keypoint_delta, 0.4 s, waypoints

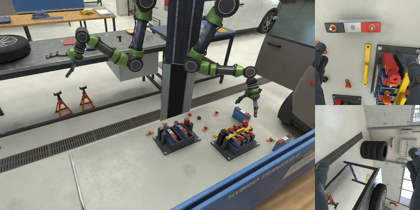R -563 522 1059, -84 47 -28, -45 -88 -15, 126, tips 0 -75 146, 12 74 147, -12 74 147. L 592 758 1007, -2 100 2, 46 3 -89, 126, tips 0 75 146, 12 -74 146, -12 -74 147. Base. Camera 911, 2 60 80, 100 -3 0

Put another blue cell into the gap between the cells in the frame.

R500500500i500500500m500500500 L510521548524495509490506477t500500499i500500500m500500500
